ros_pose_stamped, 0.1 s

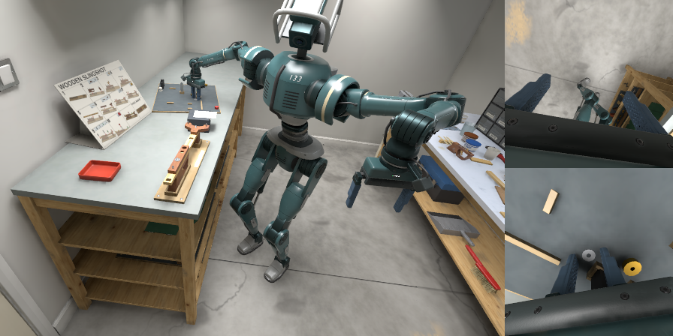R 26 -740 25, 1 0 -100, 22 -98 0, 34. L 353 535 268, -1 0 -100, 71 -71 -1, 110. Base. Camera 930 649 690, -60 -55 -58, -73 68 10
right_pose: {position: {x: 0.0255, y: -0.7401, z: 0.0248}, orientation: {x: -0.994, y: -0.108, z: -0.006, w: 0.000}}
right_gripper: {position: 0.0345}
left_pose: {position: {x: 0.3526, y: 0.5353, z: 0.2677}, orientation: {x: -0.924, y: -0.382, z: 0.003, w: 0.004}}
left_gripper: {position: 0.1100}
base: {forward: 0.0000, left: 0.0000, turn_left: 0.000}

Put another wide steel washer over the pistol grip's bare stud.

right_pose: {position: {x: 0.0255, y: -0.7401, z: 0.0228}, orientation: {x: -0.994, y: -0.108, z: -0.006, w: 0.000}}
